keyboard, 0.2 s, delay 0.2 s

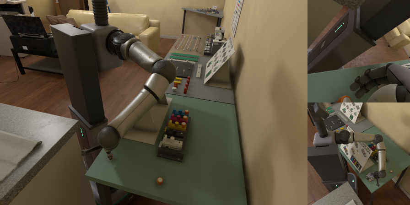R -172 609 530, 0 100 0, -24 0 97, 28, tips 12 18 105, 20 59 105, 5 58 106, -8 34 55. Base. Camera 1465, 1 56 83, 100 -2 0

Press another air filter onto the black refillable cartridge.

> f2 x15 thumb 0 3 0 index 0 -3 0 middle 0 -4 0
